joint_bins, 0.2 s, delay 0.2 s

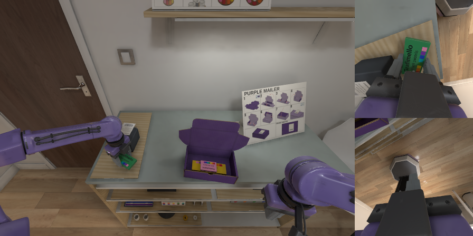R joints 145 62 39 140 -49 -87 90, 339 -210 972, 0 0 -100, 0 -100 0, 0. L joints 121 72 43 110 -63 -84 -47, 454 362 877, 0 0 -100, -97 26 0, 55. Torso joints 742. Base. Head 14 41. Camera 133 21 1467, 74 19 -65, 24 -97 0

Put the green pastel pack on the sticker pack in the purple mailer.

128 129 128 128 128 128 128 0 127 99 132 127 137 140 158 140 128 128 128 128 128 128
